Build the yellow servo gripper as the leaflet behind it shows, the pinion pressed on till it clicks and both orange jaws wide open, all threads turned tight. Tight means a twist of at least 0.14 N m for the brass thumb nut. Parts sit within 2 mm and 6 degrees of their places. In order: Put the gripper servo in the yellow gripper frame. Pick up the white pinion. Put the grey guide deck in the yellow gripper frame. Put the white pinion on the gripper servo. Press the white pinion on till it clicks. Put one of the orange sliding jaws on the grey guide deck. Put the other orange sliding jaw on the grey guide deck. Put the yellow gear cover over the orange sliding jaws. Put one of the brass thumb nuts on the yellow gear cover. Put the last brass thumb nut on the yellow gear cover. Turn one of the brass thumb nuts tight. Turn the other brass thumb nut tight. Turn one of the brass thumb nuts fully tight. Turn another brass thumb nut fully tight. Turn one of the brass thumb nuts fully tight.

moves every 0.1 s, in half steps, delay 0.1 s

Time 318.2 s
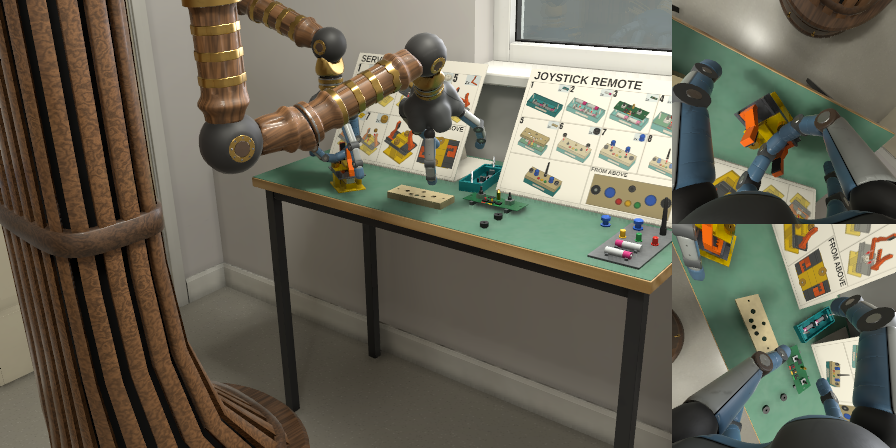C521 R549618662513579560598500479075t500500679i595501679m500595679r406500679e450587569 L492639704499600500413499451000t500505661i615500677m499492661r385500677e410525750

L497506499t500495495i491500503m501510492r509500503
L497516497502502499500t500500498i491500503m500503496r509500503e505504496
L496524495t500503500i498500501m500498500r502500501e506508493
L497528497t500499499i511500496m501503498r489500496e507512490
L497528497500508500500t500492496i517500493m501513492r482500493
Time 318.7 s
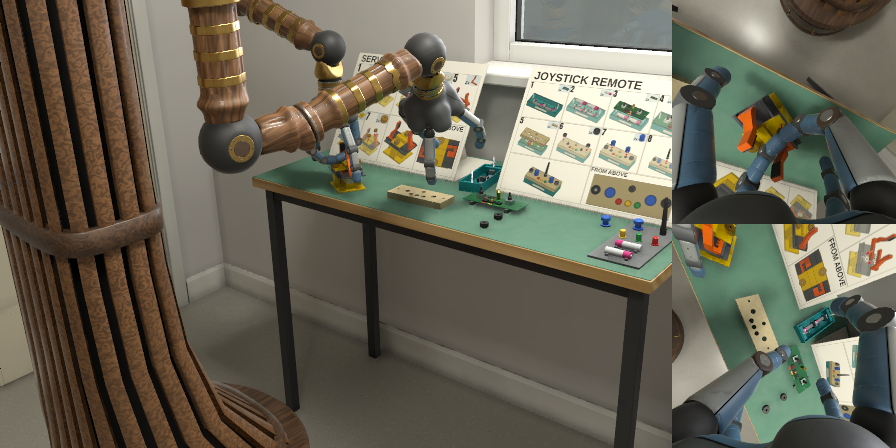C521 R548618661513578561598500479075t500500679i595501679m500595679r406500679e450587569 L492641704500600500412500452000t500507658i606500680m499492658r394500680e410525749

L497526497500520500500t500486492i514500495m501521485r486500495
L497526497498528501500i504500498m501522484r496500498
L497526497498532501500t500486491i498500501r503500501
L497526499500532500500t500487492i496500502
L497526499501532502500i497500501m501522484r503500501e517496494
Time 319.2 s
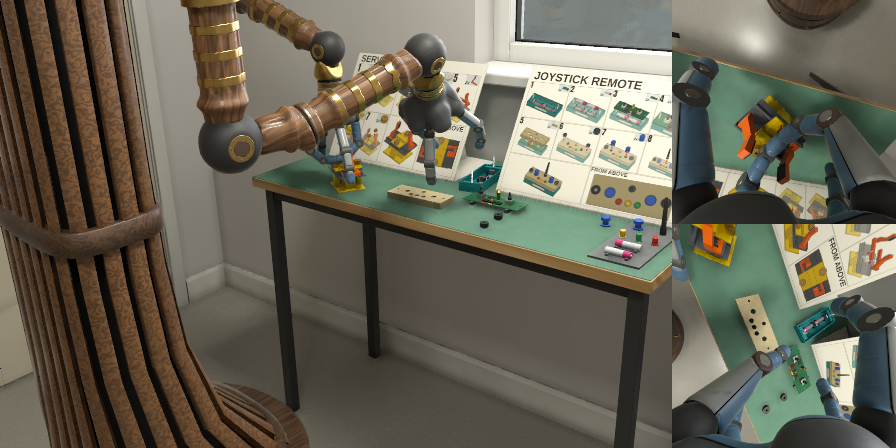C521 R548619661513579561598500479075t500500679i595501679m500595679r406500679e451587570 L492642704501600500404501472000t500505657i619500675m499492657r382500676e412523750

L496526500501532502500m501522485r502500501e519494494
L496526500500532500500t500486492i498500501e515498495
L496520500500526500500
L495512498m501523484
L497504499
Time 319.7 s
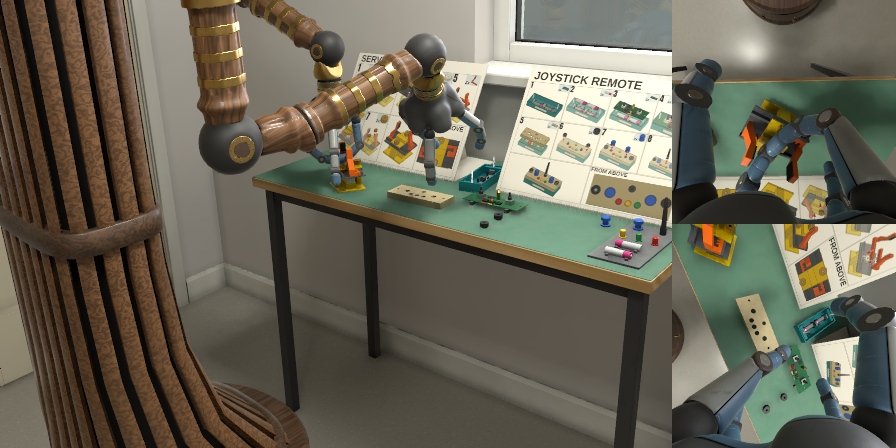C521 R549619661513579561598500479075t500500679i595501679m500595679r406500679e451587570 L492641704501600500400501498000t500505658i616500677m499492658r384500677e415519751

L497494499
L497490497500486500500
L497490497500460500500t500485488m501523480
L498494496500442500500t500485487m501523479e486524493
L499498498500438500500r501500500
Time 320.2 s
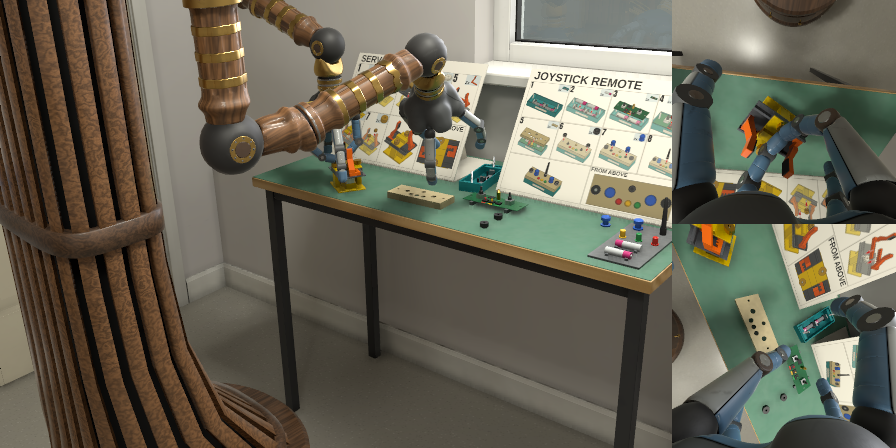C521 R549618662513579560598500479075t500500679i595501679m500595679r406500679e450587569 L492639704500600500402500478000t500505661i615500677m499493661r384500677e413520751

L499498498500452500500
L497500499500478500500
hold
Lt500487488i496500501m501521481r503500502
Lt500491491i491500503m501515486r508500503
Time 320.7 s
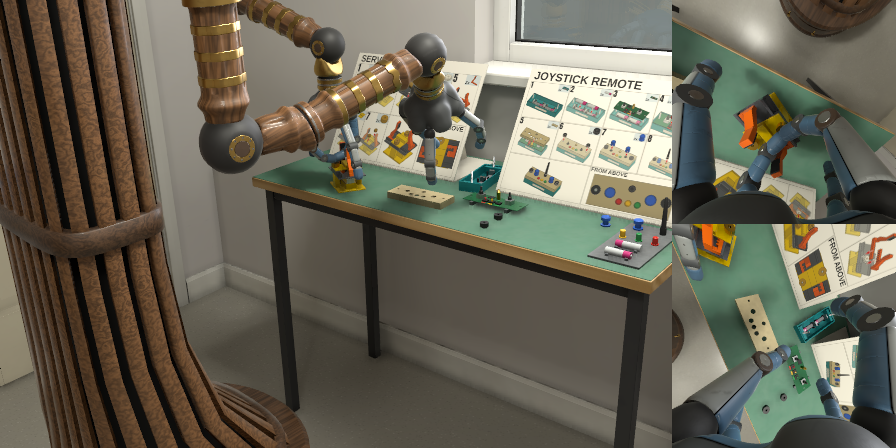C521 R549618662513579560598500479075t500500679i595501679m500595679r406500679e450587569 L492640704500600500413500451000t500505661i615500677m499493661r385500677e409525750

L499504498t500495495i491500503m501509492r509500503e508498499
L499516498t500499498i491500503m501503497r509500503e508504494
L500524500t500502500i498500501m501498500r502500501e507512490
L500526500t500499499i512500496m501503498r488500496
L499528498500508500500t500492495i518500493m501513491r483500493
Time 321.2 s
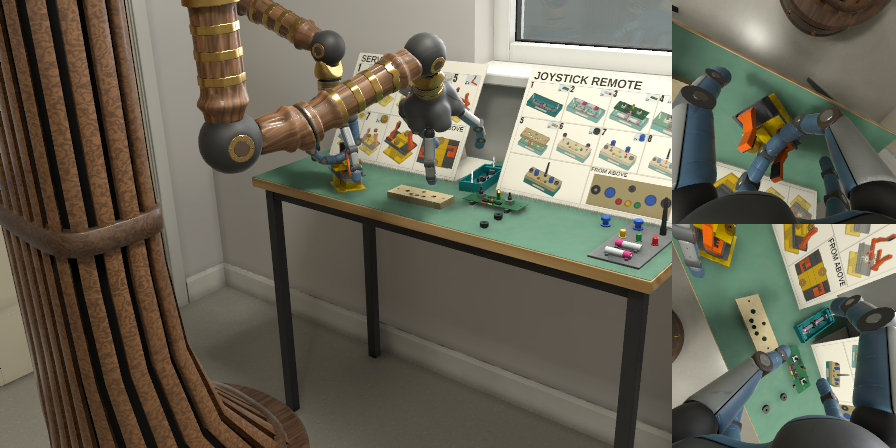C521 R548618661513578561598500479075t500500679i595501679m500595679r406500679e450587569 L492641704500600500412500452000t500507658i606500681m499492658r394500680e410525749

L499526498500520500500t500486491i513500494m501521484
L500526500500528500500i503500498m501522484r496500498
L498526501500532500500t500486492i498500501r502500501
L498524501500532500500i497500502r504500502e516492497
L497524499501532502500i497500502e519496494
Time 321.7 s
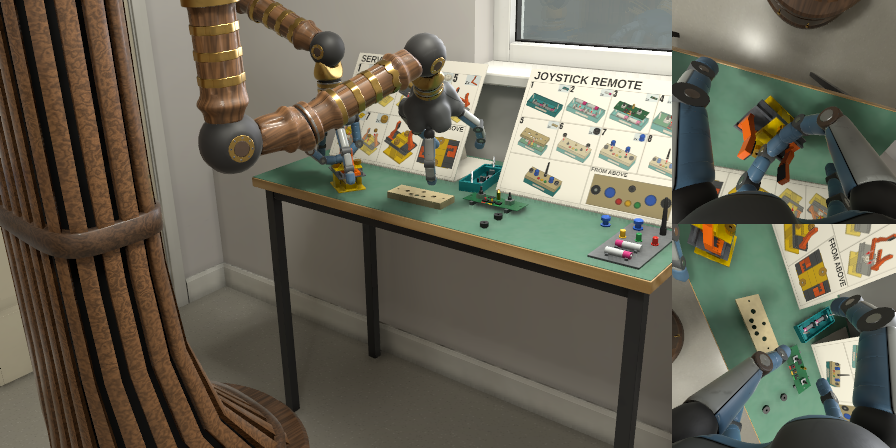C521 R548618661513578561598500479075t500500679i595501679m500595679r406500679e451587570 L492642704501600500404501472000t500506657i619500675m499493657r381500675e412523750

L498526501501532502500e516500493
L498526501500532500500t500485492m501522485r502500501e513500494
L498520501500526500500i499500500e511500495
L498512501e507500497
L498504501m501522483
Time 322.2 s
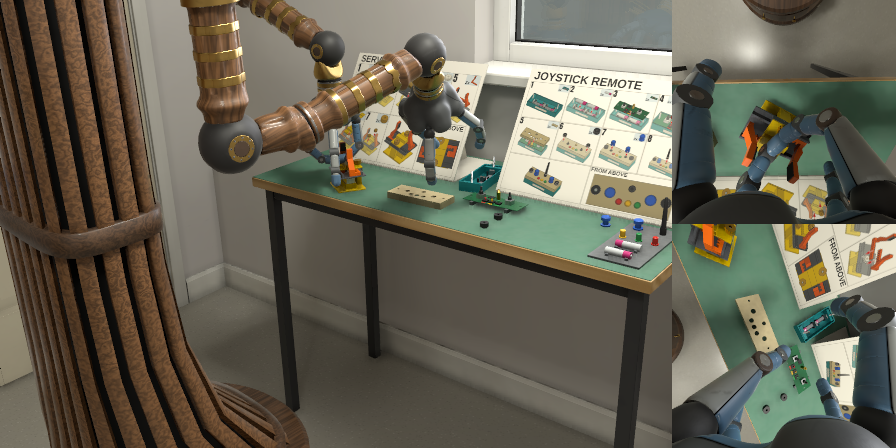C521 R548619661513579561598500479075t500500679i595501679m500595679r406500679e451587570 L492641704501600500400501498000t500505658i616500677m499493658r384500677e415519750

L498494501
L498490501500486500500t500485489m501523481
L497492499500460500500t500485487
L498494496500444500500m501524479e484526494
L498496496500438500500
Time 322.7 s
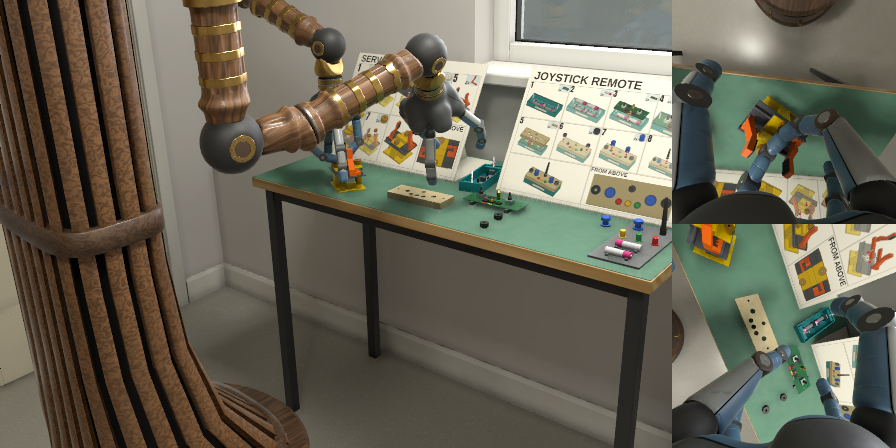C521 R549619662513579560598500479075t500500679i595501679m500595679r406500679e450587569 L492640704500600500402500478000t500505661i616500677m499492661r384500677e413520751

L499498498500452500500e489520494
L498500501500478500500
L499500498
Lt500487488i496500502m501521481r504500502
Lt500491491i491500504m501516486r509500504
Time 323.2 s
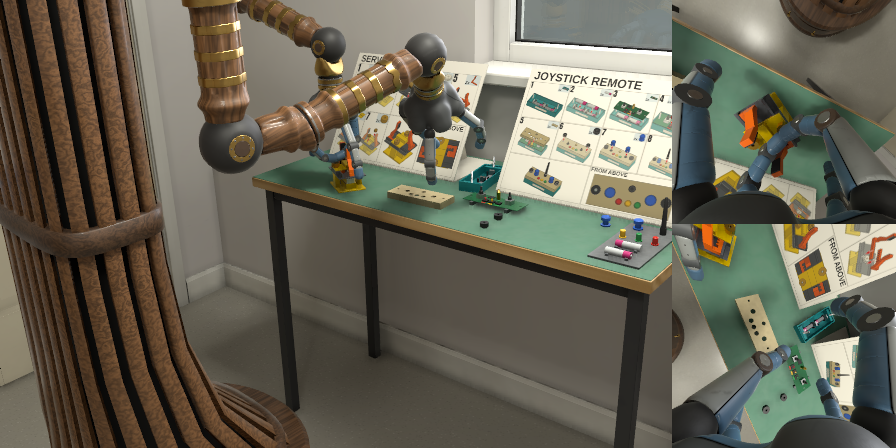C521 R549618662513579560598500479075t500500679i595501679m500595679r406500679e450587569 L492639704500600500413500451000t500505661i616500677m499492661r384500677e410524750

Lt500496495m501510492r509500503
L497500499t500500498i491500503m501503496r509500503
L497512499t500502500i497500501m501498500r503500501
L499522498t500502500i510500496m501498500r490500496
L500524500i518500493r482500493
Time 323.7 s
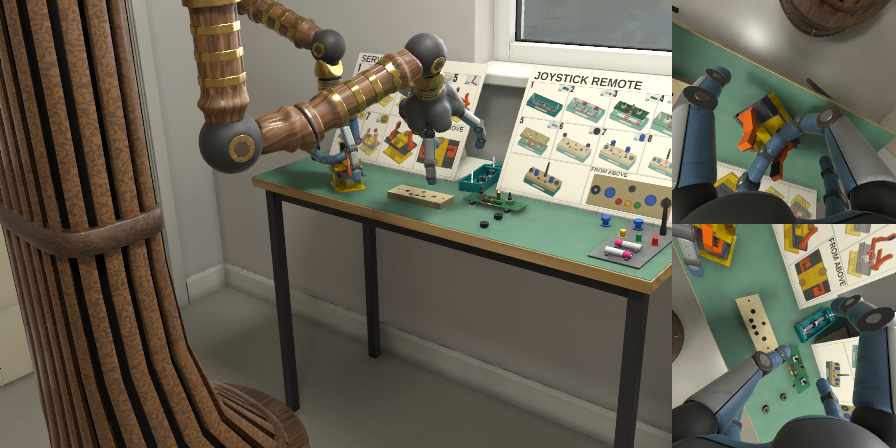C521 R549618662513579561598500479075t500500679i595501679m500595679r406500679e450587569 L492641704500600500412500452000t500508660i606500681m499491660r395500681e410524750

L500528500502504499500t500495497i519500491m501508494r480500491
L500528500500514500500t500488494i511500494m501517488r488500494
L500526500500526500500t500485492i501500499m501521484r499500499e514498496
L501524502500532500500i495500502r505500502e516494497
L501524502500532500500i493500503r507500503e514496496
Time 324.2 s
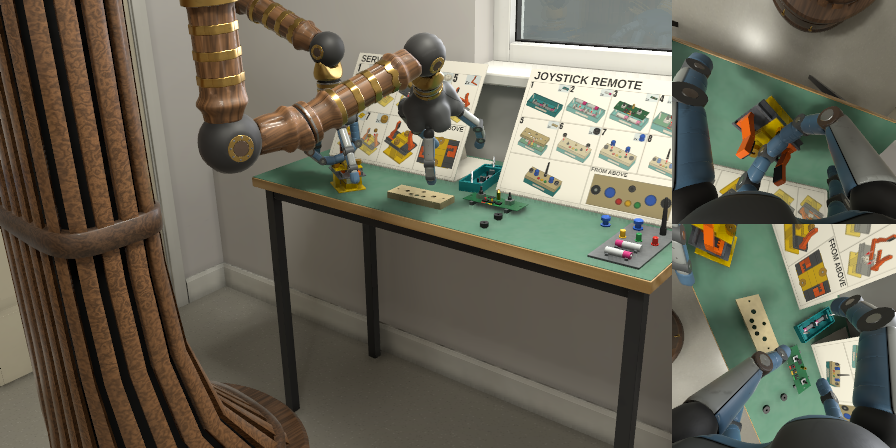C521 R548618661513578561598500479075t500500679i595501679m500595679r406500679e451587570 L492642704500600500407500464000t500506657i624500673m498493656r376500673e411524749

L501524502500532500500t500486493i494500503m502521486r506500503e514498496
L500524504500532500500e515498495
L500526504500532500500i497500502r503500502
L500524504501530502500t500485492m501521485
L500518504503518501500
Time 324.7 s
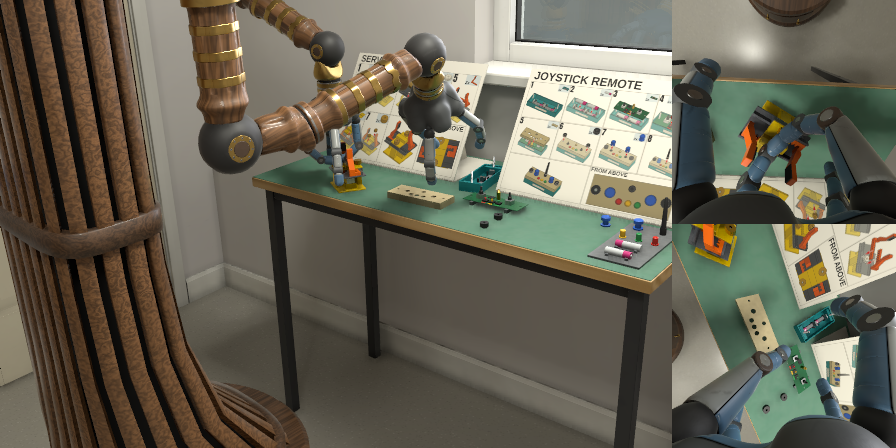C521 R548618661513578561598500479075t500500679i595501679m500595679r406500679e451587570 L492641703500600500400500493000t500506657i617500677m498494657r383500677e414520750

L500508504502506499500m502522484
L500500504
L500492504500496500500t500485490m501522482
L499490503500476500500t500485488m501523480e492502501
L497492499500454500500e487512499
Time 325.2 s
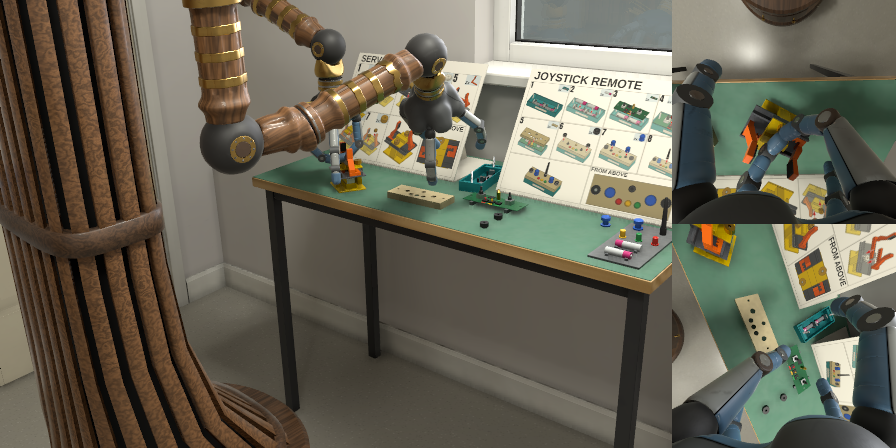C521 R549619662513579560598500479075t500500679i595501679m500595679r406500679e451587570 L492640704500600500400500495000t500506661i616500677m499493661r384500677e415518751

L497496497500444500500e482526495
L497498497500446500500
L499498498502466499500
hold
hold
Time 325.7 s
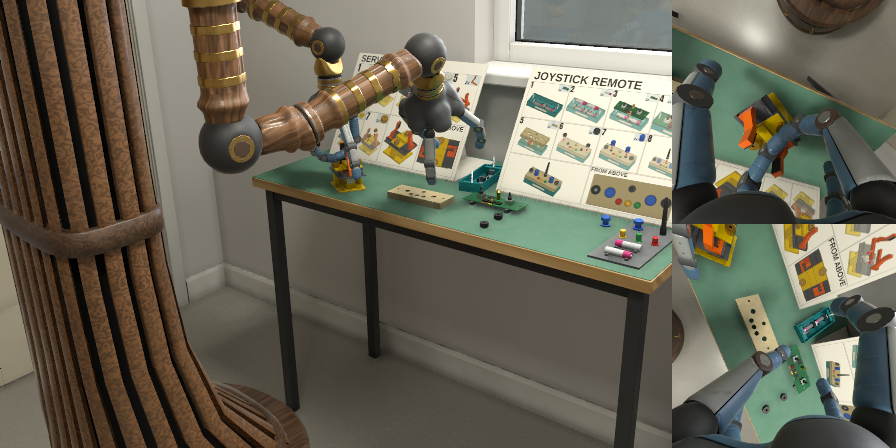C521 R548618661513579561598500479075t500500679i595501679m500595679r406500679e450587569 L492639704500600501411500455000t500506661i616500677m499493661r384500677e411523750

Lt500487488i496500501m501521481r504500501
Lt500491491i492500503m501515486r508500503
L499506498499502498500t500495495i491500503m501509492r509500503
L500518500499506498500t500499498i491500503m501503497r509500503e508504494
L500524500500508500500t500502500i497500501m501498500r503500501
L500528500t500499499i511500496m501503498r489500496
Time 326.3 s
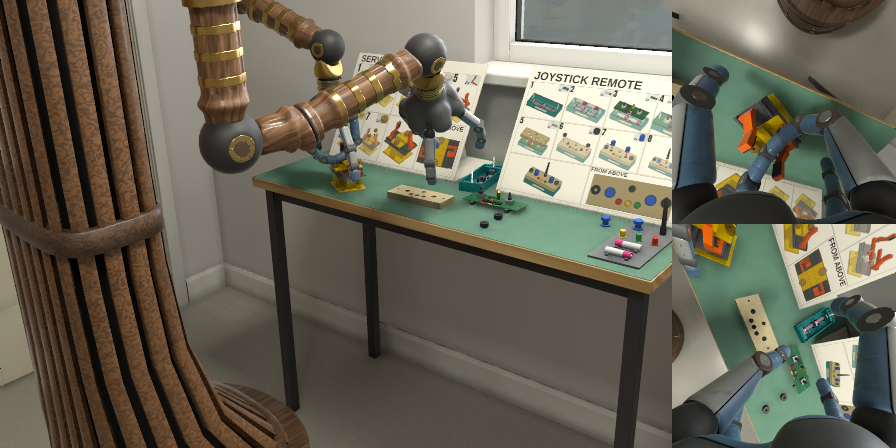C521 R548618662513579561598500479075t500500679i595501679m500595679r406500679e450587569 L492641704501600500410501457000t500507660i606500680m499492660r394500680e411524750

L500530500500508500500t500492495i518500493m501512491r483500493
L500528500498518501500t500486492i514500494m502521485
L500526500498526501500t500485492i504500498m502522484r496500498
L498526501500530500500i498500501r502500501
L497526499502532499500i496500502r504500502e517496494
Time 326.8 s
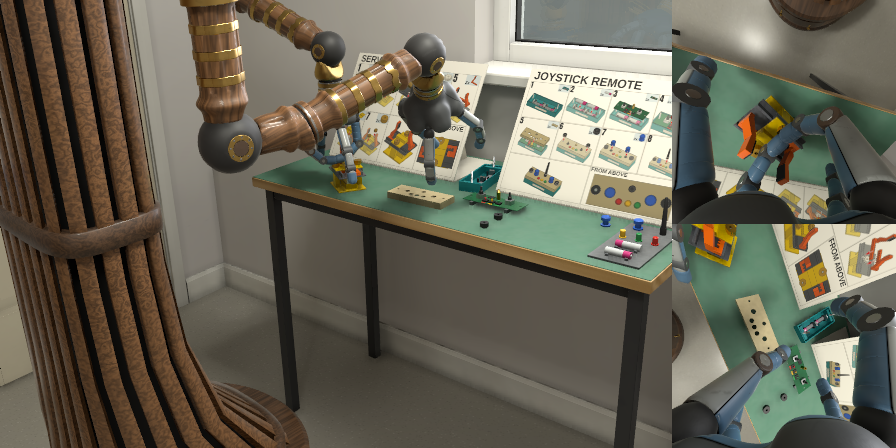C521 R548618661513578561598500479075t500500679i595501679m500595679r406500679e451587570 L492642704501600499405500470000t500506657i621500675m498493657r379500675e412523750

L498526501501532502500t500486492
L498522501501524502500i497500501
L498512501t500485492m502522485r502500501
L498504501500504500500
L498494501m502522483
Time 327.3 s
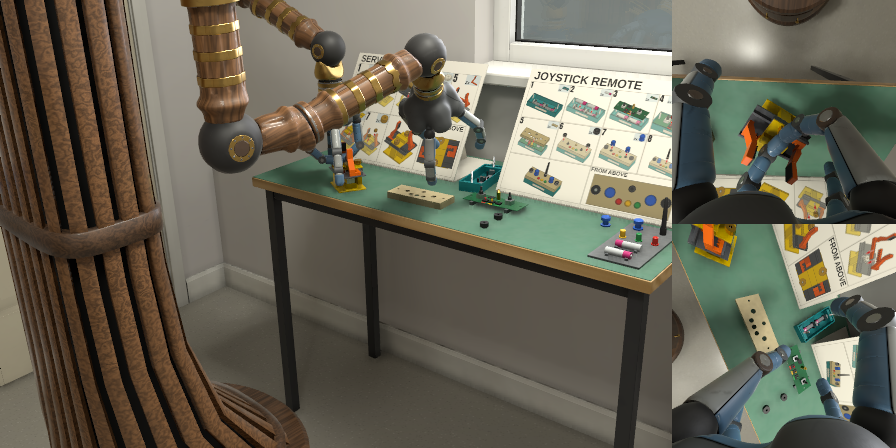C521 R549619661513579561598500479075t500500679i595501679m500595679r406500679e451587570 L492641704500600500400500491000t500505658i616500677m498493658r383500676e415519750

L498490501500488500500t500500504i531500481m502500504r470500481
L498492501500468500500t500498498i528500483m502506496r472500483e493508499
L497494499500456500500t500490491i515500491m502517486r485500490e490514498
L497496497500452500500t500483484i493500505m502526475r503500502
L498498496500462500500i492500506m501525477r507500505
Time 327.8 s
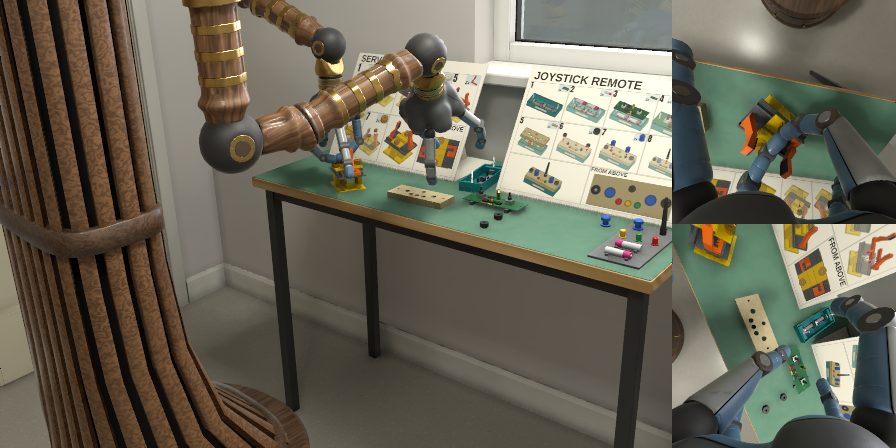C521 R549618662513579560598500479075t500500679i595501679m500595679r406500679e450587569 L492640704500600500404500472000t500506662i641500662m499492662r359500662e413520751

L500500500500482500500i492500506r504500503
Lt500484486i492500505m502524478r501500501
Li492500505m502524478
Li494500504r500500499
L499504498502498499500t500486487i492500505m502522480r503500502
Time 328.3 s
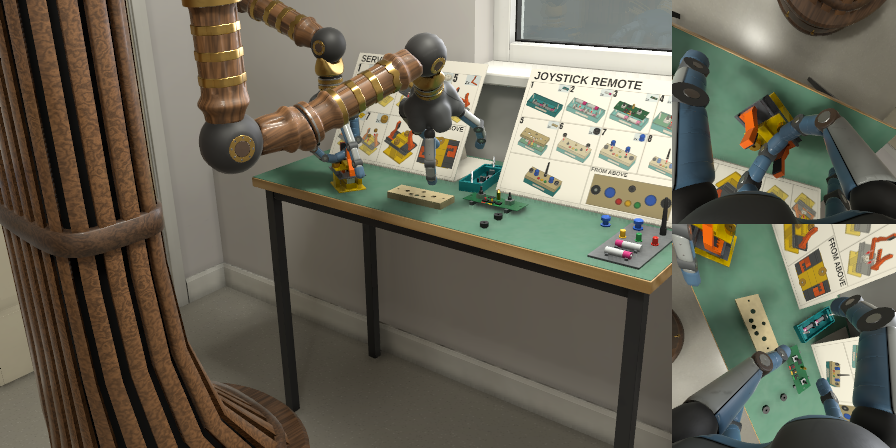C521 R549618662513579560598500479075t500500679i595501679m500595679r406500679e450587569 L492640704500600499411500455000t500506662i627500672m498493661r370500671e411523750

L499516498502494499500t500490491i491500505m502516486r507500504
L497524497t500494494i491500504m502510491r508500505
L497528499500498500500i496500502m502511492r506500503e507512490
L497530499500506500500t500488491i501500499m502520484r501500500
L497528499500520500500t500485490i501500499m502523482r498500499
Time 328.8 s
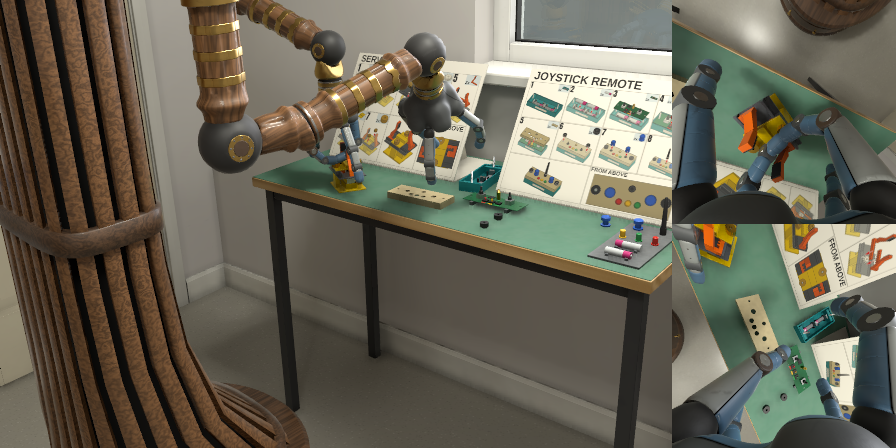C521 R548618661513578561598500479075t500500679i595501679m500595679r406500679e450587569 L492641704501600500412501452000t500506658i616500678m498493658r378500675e411524749

L497528499500530500500i502500499m502523483r501500500
L498528501500532500500i499500500r501500500
L498528501501532502500r500500499
L498528501501532502500t500485491i499500500r502500501e519496494
L498528501500532500500i499500500r504500502e517496494
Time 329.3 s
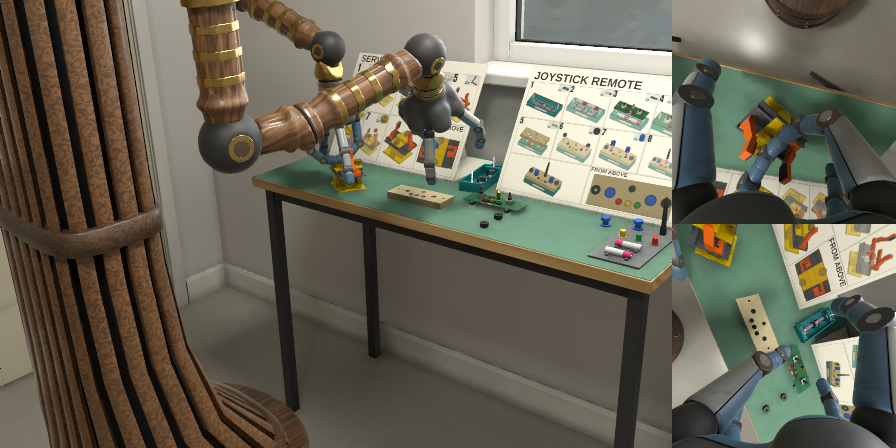C521 R548618661513578561598500479075t500500679i595501679m500595679r406500679e451587570 L492641704501600500403500476000t500506658i616500677m498493658r379500675e413522750

L498528501500532500500e513498494
L496522502500526500500
L497514503
L497504503r501500500
L497496503m502524482
